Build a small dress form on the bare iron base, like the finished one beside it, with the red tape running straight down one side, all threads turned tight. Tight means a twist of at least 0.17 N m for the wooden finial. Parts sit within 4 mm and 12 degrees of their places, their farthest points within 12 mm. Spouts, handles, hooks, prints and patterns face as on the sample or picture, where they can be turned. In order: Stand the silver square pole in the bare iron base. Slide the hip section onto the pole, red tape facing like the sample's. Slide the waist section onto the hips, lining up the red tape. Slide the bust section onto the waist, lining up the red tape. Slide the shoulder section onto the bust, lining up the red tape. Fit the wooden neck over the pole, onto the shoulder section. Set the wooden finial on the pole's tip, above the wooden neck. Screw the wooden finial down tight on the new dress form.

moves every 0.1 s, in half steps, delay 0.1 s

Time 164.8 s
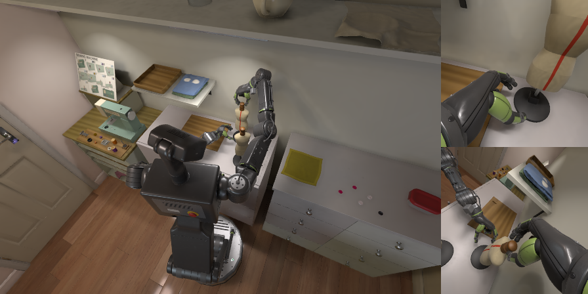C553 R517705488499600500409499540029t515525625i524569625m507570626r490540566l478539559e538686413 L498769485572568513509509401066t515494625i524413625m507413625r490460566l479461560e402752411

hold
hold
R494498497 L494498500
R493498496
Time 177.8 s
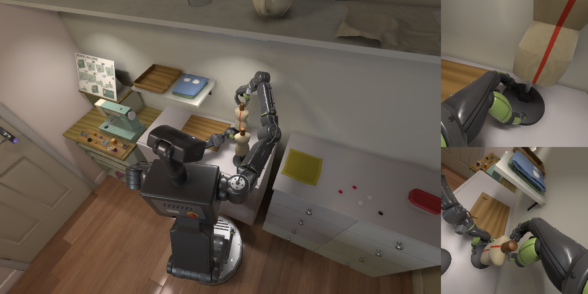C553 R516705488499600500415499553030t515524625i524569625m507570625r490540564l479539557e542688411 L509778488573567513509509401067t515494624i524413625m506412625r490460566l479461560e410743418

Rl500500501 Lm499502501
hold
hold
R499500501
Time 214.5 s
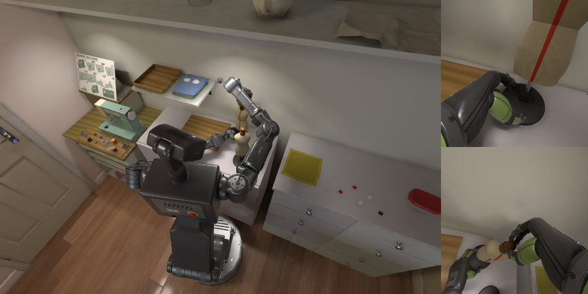C553 R517706489499600500569500573020t515529624i524565626m506563625r490543556l478542551e541684411 L510778488573567513509510401066t516494624i524413625m506413626r490460566l479461560e411742418

R500498500499424501500t500497500i500504500m500504500
R499500499499400501500t500496500i500504500m500504500e550518467 Lm497505499
R499500499500392500500t500497500
R499500501501392501500r500499504l501498502
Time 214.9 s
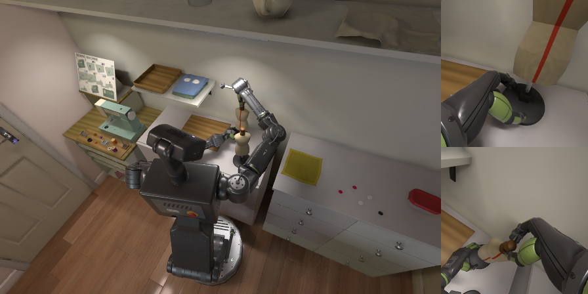C553 R517705489499600499524501597027t515526625i524568626m506567625r490543556l478542551e549687406 L510778488573567513509510401066t516494624i524413625m506413626r490460566l479461560e411742418

R497498503500394503500m500501501l501498506
R497498503500398500500r500498506l500499504
R496498502500406500500m500501500l500499502 Lm498505500
R497498500501412501500i499500500r500500502l500500502
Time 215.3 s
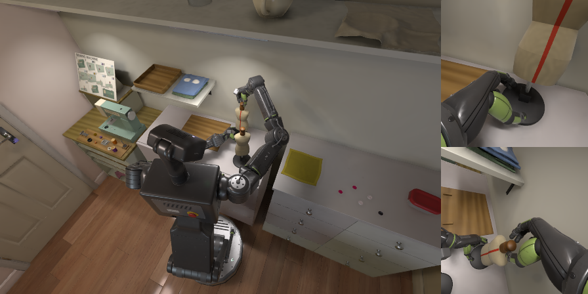C553 R517705489500600499449500586030t515524625i524570626m506569626r490541560l479540555e550689405 L510778488573567513509509401066t516494624i524413625m506413625r490460566l479461560e411742418

R499498499501428501500r500500502
R499498499501460499500r500500502
R497498497501486499500r500499503l500500502
Rr500500502 Lt493496499
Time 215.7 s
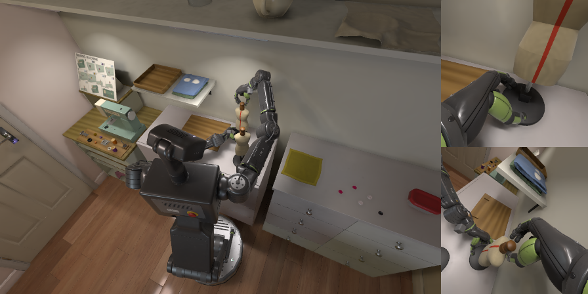C553 R517705490499600500414499551030t515524625i523570626m506569625r490540564l478540557e541685411 L510778488573567513509509401066t516494624i524413625m506413625r490460566l479461560e411742418

Rr500500502
Rl501500501
Lm498505501
hold
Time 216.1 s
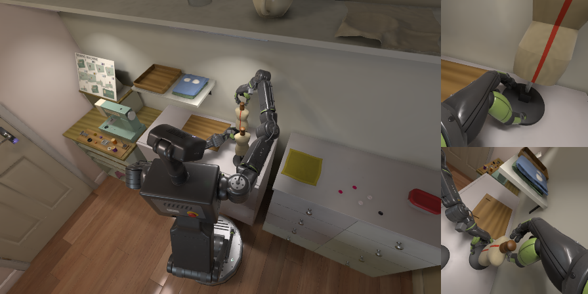C553 R517705489499600500414499550030t515524625i523570626m506569625r490540566l479539559e541685411 L510778488573567513509510401066t516494624i524413625m506413625r490460566l479461560e411742418

R496500499 Lt494496500
Lm498505500
R499500499 Lt494495500
hold
hold
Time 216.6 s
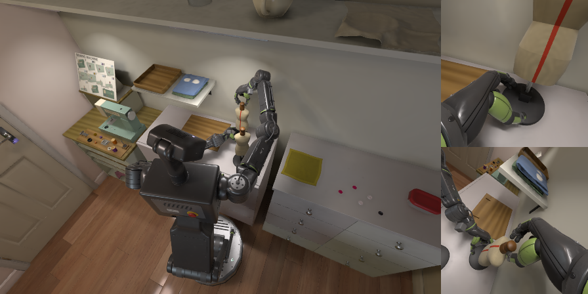C553 R517705490499600500414499550030t515524625i523570626m506569625r490540566l479539559e541685411 L510778488573567513509510401066t516494624i524413625m506412626r490460566l479461560e411742418

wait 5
Lm498506499
hold
hold
hold
hold
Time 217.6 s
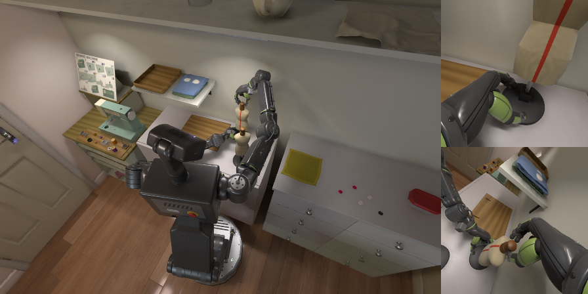C553 R517705490499600500414499550030t515524625i523570626m506569625r490540566l479539559e541685411 L510778488573567513509509401066t516493624i524413625m506412625r490460566l479461560e411742418

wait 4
Lt493495500
hold
Lm498507500
hold
hold
Lt493496500
hold
hold
hold
Lt493497499
hold
Lm498508500
hold
hold
Lt493497499
Lm497507500
hold
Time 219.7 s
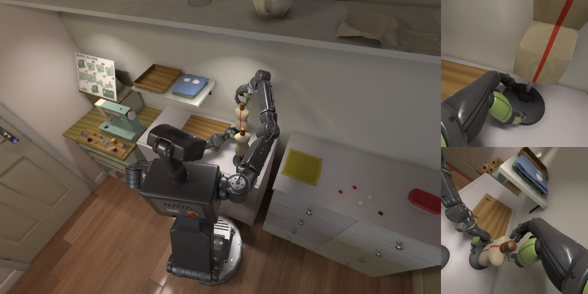C553 R517705490499600500414499550030t515524625i523570626m506569625r490540566l479539559e541685411 L510778488573567513509510401066t516494624i524413625m507413625r490460566l479461560e411742418

Rt500504500i500495500m500497500
R499498499500504500500t500506500i500493500m500495500
R500498497500510500500i500493499 Lt493496500
R500498497500528500500t500501500i500498499m500495500
R498498496500552500500t501506498i500495498m500499499r500500499e544516475
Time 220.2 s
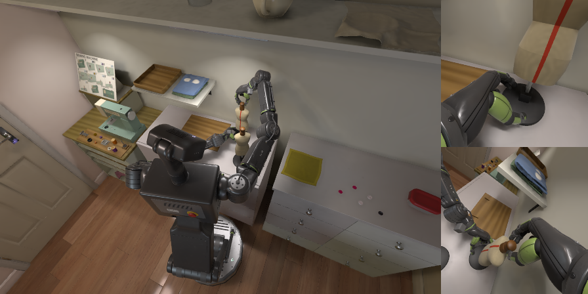C553 R517705489499600500415499553023t515527625i524565626m506565625r490540566l479539559e542686411 L510778488573567513509510401066t516494624i524413625m506413625r490460566l479461560e411742418

R498500496499576499500t502514496i499493498m500496498r500500497l500500498
R497498497500592500500t502519494i499490497m500495497 Lm498506500
R494498497500600500500t503519494i498489497m500493497r500500497l501500497 Lt493495500
R494498497500604500500r500500497
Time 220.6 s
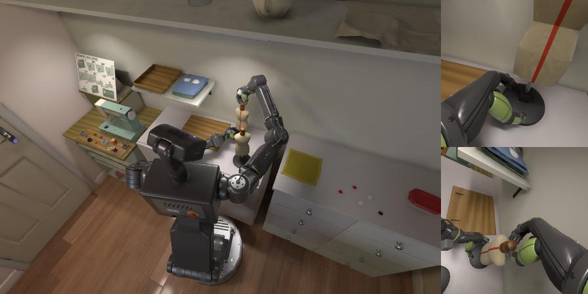C553 R517705489500600500453500588020t514529624i524564625m506563625r490540564l479539558e551689404 L510778488573567513509510401066t516494624i524413625m506413625r490460566l479461560e411742418

R496498499500604500500t503517495r500500497l501500498 Lm498505500
R496496499500604500500r500500497l500500498
R496496499500604500500e453474533
R496496499501602499500t504518495r500500497l500500498
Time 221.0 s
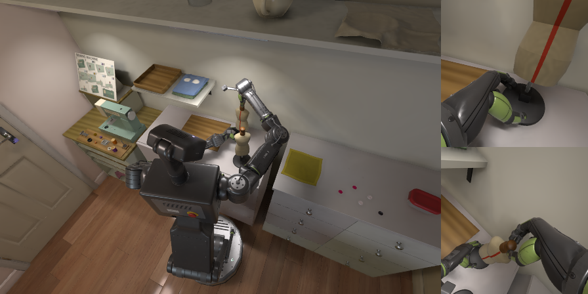C553 R517706488499600500527500596019t514529624i524564625m506563624r491540561l479540555e550687406 L510778488573567513509509401066t516494625i524413625m506413626r490460566l479461560e411742418

R497496497501570499500 Lm497505499
R497496497500528500500r500501498l500501498
Rt503516495m500495498l500501498
Rt503512497i498491498m500496499r499501499
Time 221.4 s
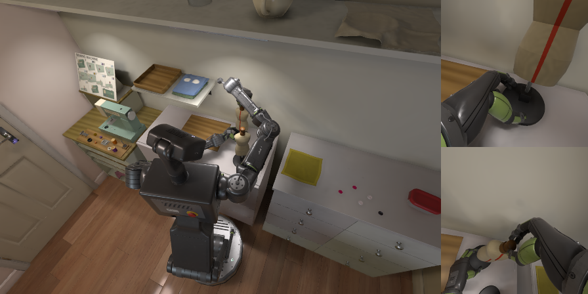C553 R517706488499600501570500571019t515530624i524564626m506563624r491540558l479540552e541684411 L510778488573567513509509401066t516494625i524413625m506413625r490460566l479461560e411742418

R499496499r499501499l500501499 Lm498505500
Lt493496499
Ri499491497r500501499
R497496500
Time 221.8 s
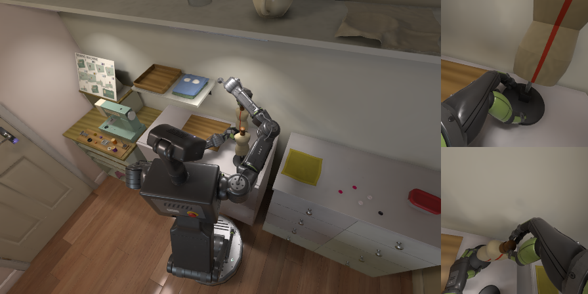C553 R517705488499600501570500572020t515529624i524564626m506563625r490541557l478541551e541684411 L510778488573567513509509401066t516494624i524413625m506413625r490460566l479461560e411742418

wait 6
Lm498505501
R499496499
hold
Lt493496500m498506500
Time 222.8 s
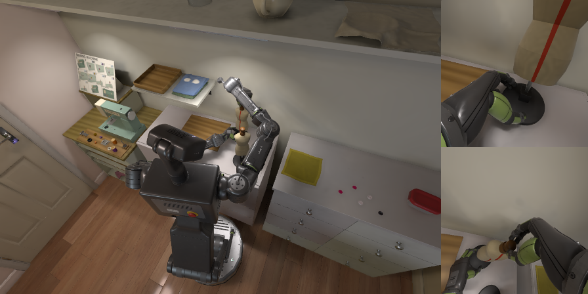C553 R517705488499600500570500572020t515529624i524564626m506563625r490542556l478541551e541683411 L510778488573567513509510401066t516493624i524413625m506412626r490460566l479461560e411742418

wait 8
Lm498506499
Lt493497499
hold
hold
Lt493497500
hold
Lt493496500
hold
hold
hold
hold
hold
Lm497506500
hold
hold
hold
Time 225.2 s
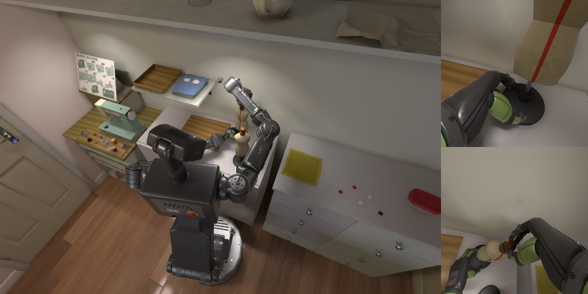C553 R517705488499600500570500572020t515529624i524564626m506563625r490542556l478541551e541683411 L510778488573567513509509401066t516494624i524413625m506413625r490460566l479461560e411742418

Rt504513496r500501499 Lm498506501
hold
hold
R499498499499498499500t502512497m500497499
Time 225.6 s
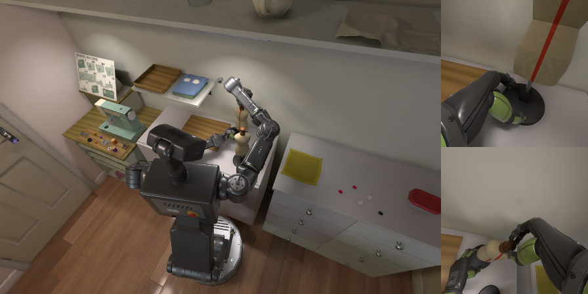C553 R517705488499600500570500572020t517529624i524565626m506563625r490543556l478541551e541683411 L510778488573567513509510401066t516494625i524413625m506413626r490460566l479461560e411742418

R499498499499486499500t501506499i499496499m500499499 Lm498505500
R497498500500466500500t499500500i500501500m500501500
R499498499501432501500t500498500i500502500m500503500 Lt493497499
R500498500499404501500t500496500i500504500m500504500 Lm497505499
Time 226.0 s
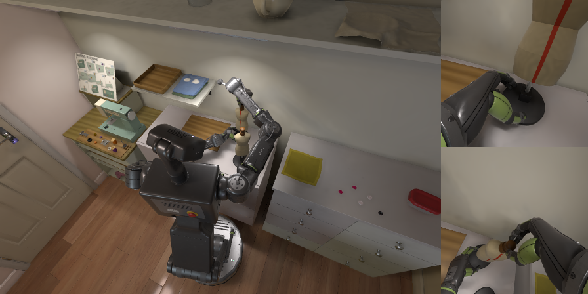C553 R516705489500600500548500588023t516527625i524567626m506565625r490543556l478541551e546685408 L510778488573567513509510401066t516494624i524413625m507413626r490460566l479461560e411742418

R500498500499392501500e545516468
R499500501501392501500i500503500m500503500r500499502l500499502 Lt493497500
R499500501501394501500t499499500i500501500r500498506l501497503
R499500501499396501500t499500500r500498506l500498505
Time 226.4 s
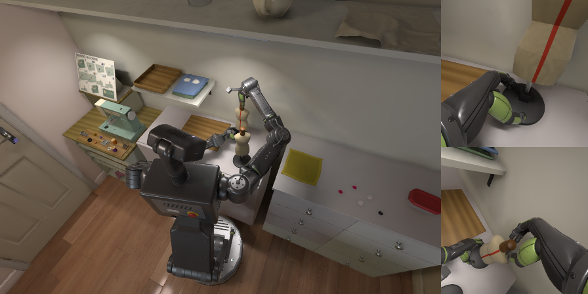C553 R517705489500600500481500598030t516524625i524570626m506568625r490542557l478541552e552688404 L510778488573567513509510401066t516494624i524413625m506413625r490460566l479461560e411742418

R496498502501402501500r500499502
R497500500501412501500r500500504l500500502 Lm498505500
R500498500500422500500i499499500r500500504l501500502
R499496499501450499500r500500504
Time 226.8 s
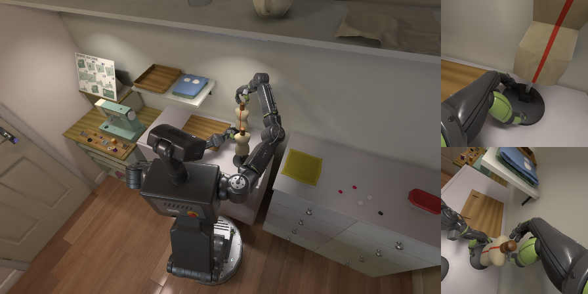C553 R517705489499600500423499563030t515524625i524570626m506569625r490540563l478539556e547688408 L510778488573567513509509401066t516494625i524413625m506413625r490460566l479461560e411742418

R497498497501480499500l501500502
Rl500500502
hold
Lt493496499
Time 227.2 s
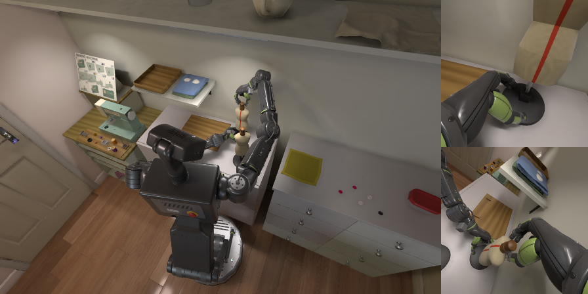C553 R517705489499600500414499550030t515524625i523569626m506569625r490540566l479539559e541685411 L510778488573567513509509401066t516494625i524413625m506413625r490460566l479461560e411742418

hold
R497500500
Lm498505501
R499500499 Lt493496500
hold
Lm498505500
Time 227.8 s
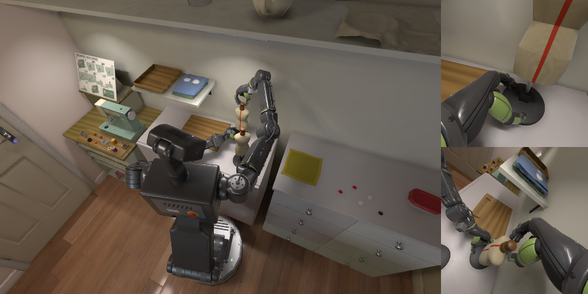C553 R517705489500600500414500551030t515524625i523569626m506569625r490540566l479539559e541685411 L510778488573567513509510401066t516494624i524413625m506413626r490460566l479461560e411742418

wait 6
Lm498505499
hold
hold
hold
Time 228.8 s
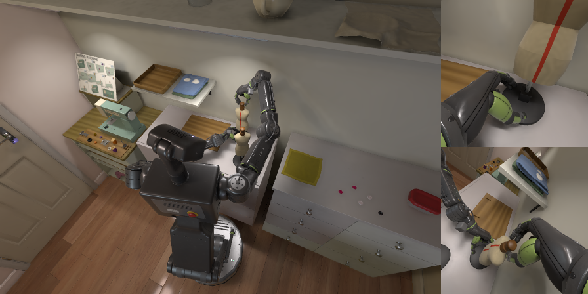C553 R517705489500600500414500551030t515524625i523569626m506569625r490540566l479539559e541685411 L510778488573567513509509401066t516493624i524413625m506412625r490460566l479461560e411742418

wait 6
Lt493497499m497506500
hold
hold
hold
hold
Lt493497500
hold
Lt494496500
Lm498506501
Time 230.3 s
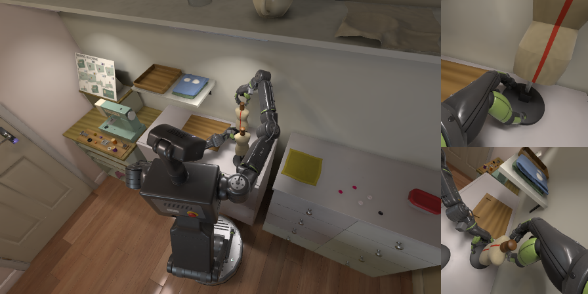C553 R517705489500600500414500551030t515524625i523569626m506569625r490540566l479539559e541685411 L510778488573567513509510401066t516494624i524413625m506413625r490460566l479461560e411742418

hold
hold
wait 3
Lm498505499
hold
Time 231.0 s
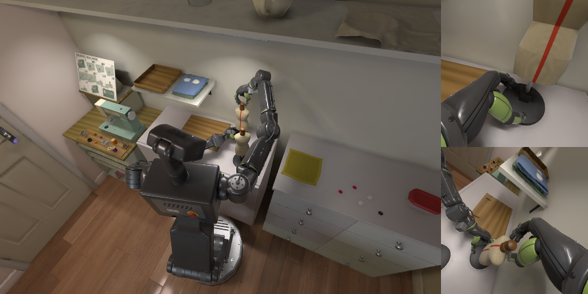C553 R517705489500600500414500551030t515524625i523569626m506569625r490540566l479539559e541685411 L510778488573567513509510401066t516494624i524413625m506413626r490460566l479461560e411742418

hold
R496498499500504500500t500504500i500495500m500497501
R496498499500512500500t500506500i500494500m500496501 Lt493495500
R496500499500532500500i500493500m500495500
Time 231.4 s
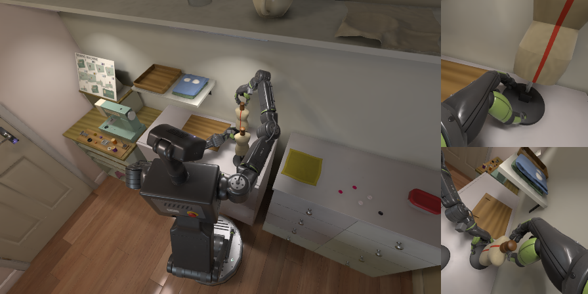C553 R517705489499600500416500554024t515527625i523565626m506566626r490540566l479539559e542686410 L510778488573567513509509401066t516494624i524413625m506413625r490460566l479461560e411742418

R496500499500554500500t500501500i500498500
R499500499500576500500t501506498i500496498e548514465
R500500497500590500500t502513496i499493497m500496498r500500497l501500498 Lt493496500
R497500497500596500500t502520494i499490497m500493497
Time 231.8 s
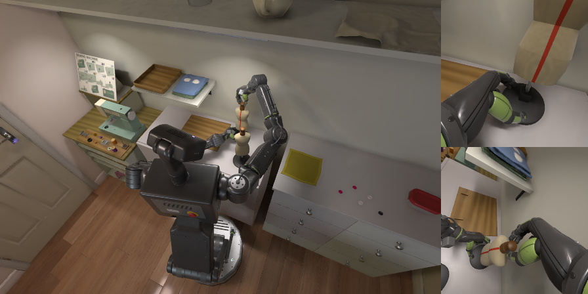C553 R517706489500600500446500584021t515528624i524564626m506565625r490540566l479539559e550688406 L510778488573567513509509401066t516493625i524413625m506412625r490460566l479461560e411742419

R496498499500598500500i498490497m500492496r500500497l501500497 Lm497506500
R496498499500600500500r500500497l501500497 Lt493497499
R496498499500600500500i498490497m499492497
R496496499501598499500t503518494r500500497l500500498 Lt493497499m498507500
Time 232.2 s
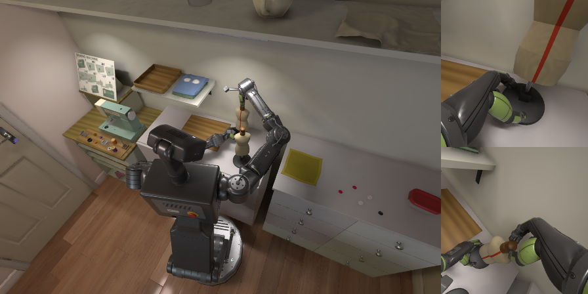C553 R517706489499600500516500599020t515529624i524564625m507564625r491540561l480539556e552687404 L510778488573567513509509401066t516493625i524413625m506412625r490460566l479461560e410742419

R496496499501598499500r500500497l500500498
R497496497500600500500e431474543
R497496497500592500500i498489497r499501498l500501498
R497496497499558499500
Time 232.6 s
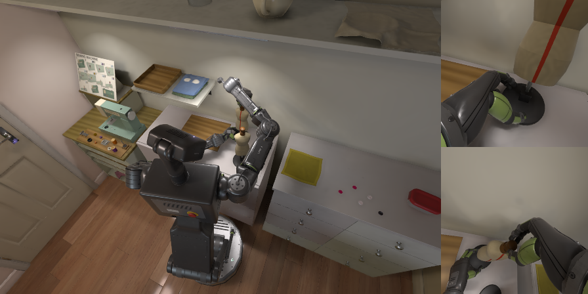C553 R517706489499600501582500557019t515530624i524564626m506564625r490540558l479539553e537682413 L510778488573567513509510401066t516494624i524413625m506413625r490460566l479461560e411742418

R497496497 Lt493497499
R500496497500504500500t503515496i498490497m500493498r500501499l500501499
Rt503512497i498492497m500495498 Lt493497500
Rr500501499l500501499
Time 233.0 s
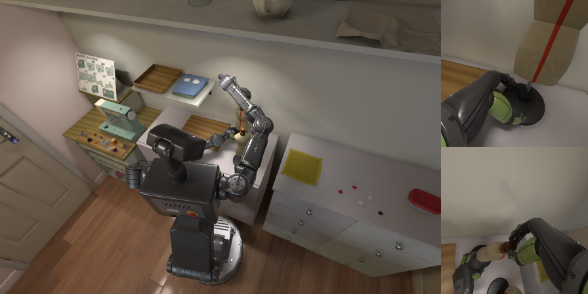C553 R517706488499600500587500549020t515529624i524564626m506564625r490541557l478541552e534681414 L510778488573567513509510401066t516494624i524413625m506413625r490460566l479461560e411742418

Rr500501499l500501499
Rt501513496i499492498
Lm497506500
hold
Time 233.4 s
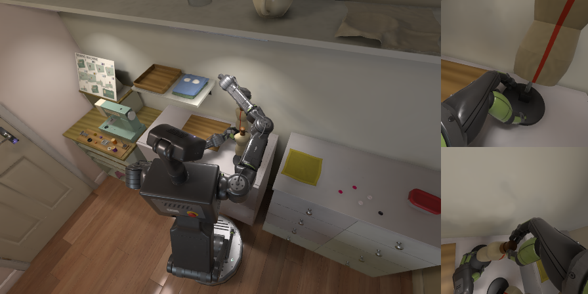C553 R517706488499600500587501549020t516529624i523564626m506564625r490542556l478542551e534681414 L510778488573567513509509401066t516494625i524413625m506413625r490460566l479461560e411742418

Lm497505500
Lt493496499
hold
hold
hold
Lt493496500
Lm498505500
hold
hold
hold
Lm498504500
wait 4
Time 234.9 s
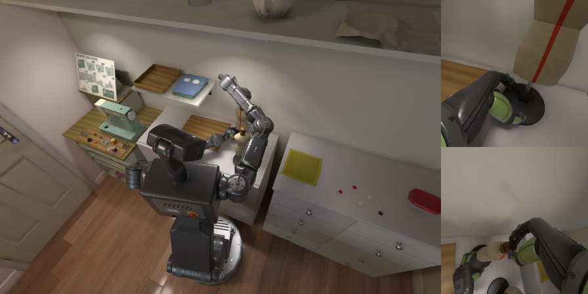C553 R517706488499600500587501549020t516529624i524564626m506564625r490542556l478542551e534681414 L510778488573567513509509401066t516494625i524413625m506413625r490460566l479461560e411742418

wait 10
Lm498504501
Lt493497499
hold
R499496499500498500500t500509498i499493498m500497499r500501500
R499496499500486500500t500503499i500498499m500499499r500501500
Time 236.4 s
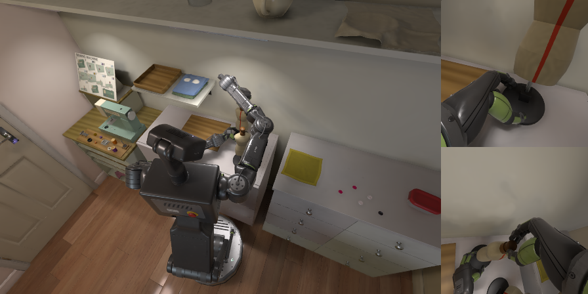C553 R517706488499600500587501549020t516529624i524564626m506564625r490542556l478542551e534681414 L510778488573567513509510401066t516493624i524413625m507412626r490460566l479461560e411742418

R500498500500468500500t500499500i500501500m500501500r500499500 Lt493498500m497504500
R500500500500440500500t500497500i500503500m500503500r500499500
R500498500500414500500t500497500i500504500m500504500
R500498500499402501500e563516460 Lm497504499
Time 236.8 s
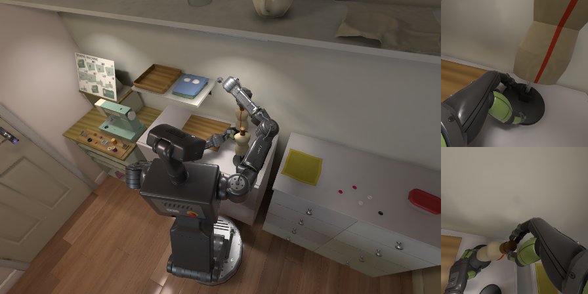C553 R517705489500600500559500581026t516526624i524567626m506567625r490542556l478542551e544684409 L510778488573567513509510401066t516493624i524413625m506412626r490460566l479461560e411742418

R500500500499400501500i500503500r500499502l500499501
R499500501500400503500i500501500r500498503l501497503
R496500502501398501500r500499506l501498505 Lm498505500
R499498501501400501500r500499504
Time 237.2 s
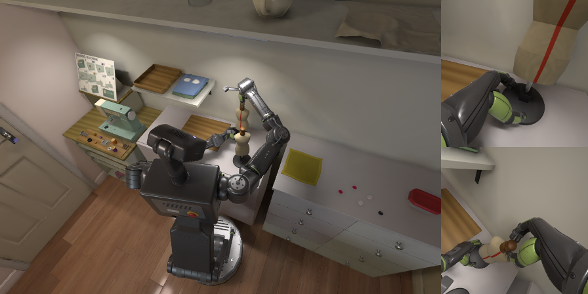C553 R517705489500600500498500600029t515525624i524569626m506569625r490540559l478539553e551687404 L510778488573567513509509401066t516493624i524413625m506412625r490460566l479461560e411742418

R499498501500400500500l500500502
R499498501500400500500r500500502l500501503
R497500500500406500500r500500502
R497498500501440501500r500500502
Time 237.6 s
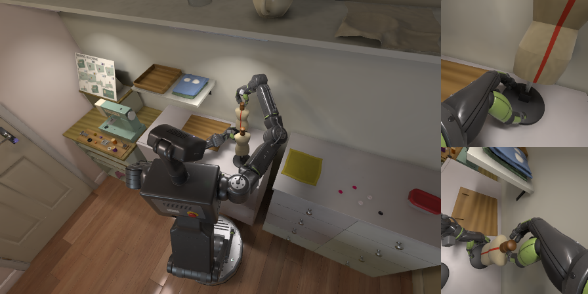C553 R517705489499600500432500573029t515525624i524569626m506569625r490540563l478540557e549688406 L510778488573567513509509401066t516493624i524413625m506412625r490460566l479461560e411742419

R496498499501476501500r500500502l500500501
hold
Rr500500502l500499501
hold
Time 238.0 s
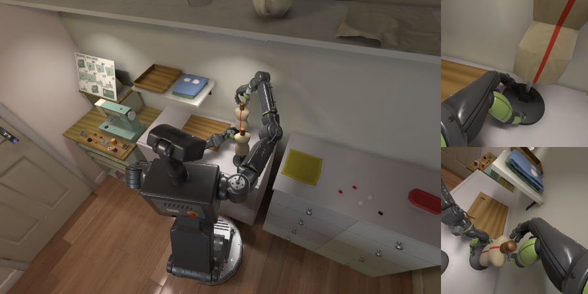C553 R517705489499600500419499559029t515525624i524569626m506569625r490540565l478540559e544687409 L510778488573567513509509401066t516493625i524413625m506412625r490460566l479461560e411742418

hold
Lt493499499
hold
hold
hold
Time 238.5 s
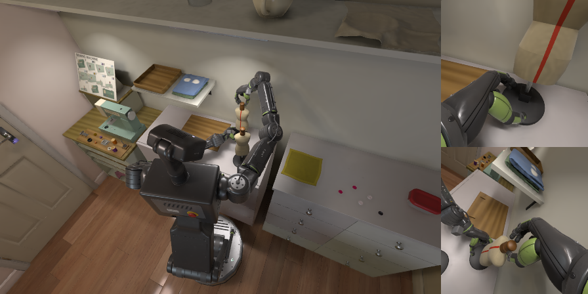C553 R517705489499600500419499559029t515525624i524569626m506569625r490540566l478539559e544687409 L510778488573567513509509401066t516494624i524413625m506413625r490460566l479461560e411742418

Lt493498500m498505501
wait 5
Lm498504500
hold
hold
Lm498504499
hold
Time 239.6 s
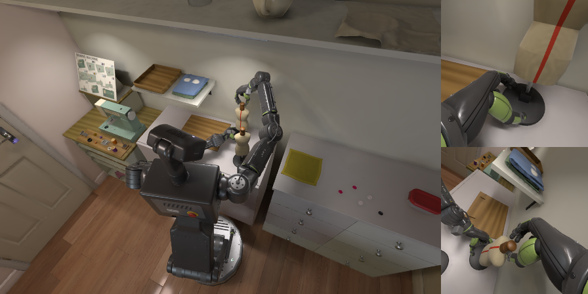C553 R517705489499600500419499559029t515525624i524569626m506569625r490540566l478539559e544687409 L510778488573567513509509401066t516494624i524413625m507413626r490460566l479461560e411742418

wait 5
Lm497504500
hold
hold
hold
Lm498504501
hold
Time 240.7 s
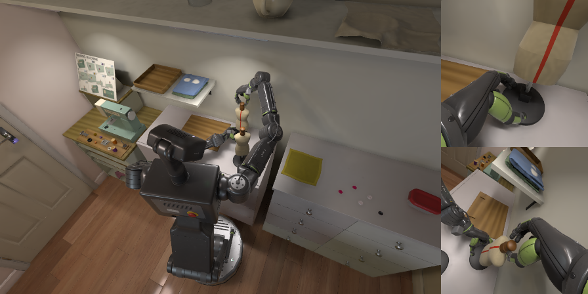C553 R517705489499600500419499559029t515525624i524569626m506569625r490540566l478539559e544687409 L510778488573567513509509401066t516494624i524413625m506413625r490460566l479461560e411742418

Lm498503501
hold
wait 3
R497498500500504500500t500504500i500494500m501495500
R499500501500512500500
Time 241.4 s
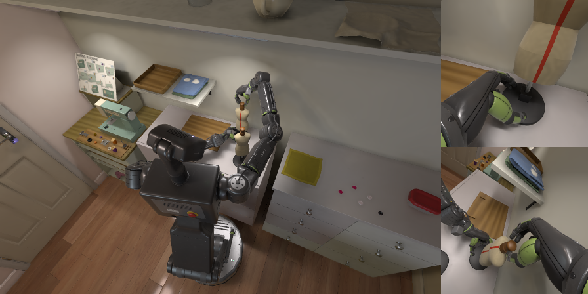C553 R517705489499600500419499559029t515525624i524569626m506569625r490540566l478539559e544687409 L510778488573567513509510401066t516494624i524413625m506413626r490460566l479461560e411742418

R499500501499530499500t500504500i500494500m500495500
R499500499500552497500t500501500i500498500m499500500e534506477 Lm497503500
R497500497501572499500t501508498i499496499m500498499r500501499l501500499
R497500497500586500500t502515496i498493498m500494498r500500497l501500497
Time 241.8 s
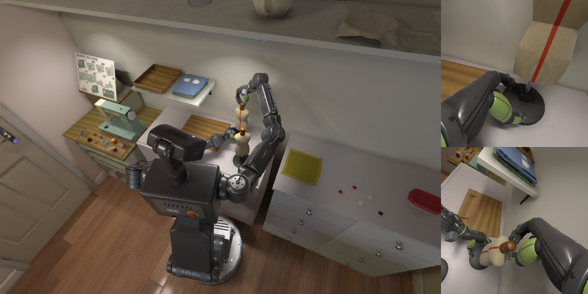C553 R517705490500600500440500580023t515527624i524564626m506565625r490540566l478539559e551688405 L510778488573567513509510401066t516494624i524413625m506413626r490460566l479461560e411742418

R497500497500594500500t502518495i498491497m500492497
R497498500500596500500r500500497l501500497
R496498502500594500500t503518495i499489497m500492497r500500497
R496498499500594500500l500500498 Lm498504499
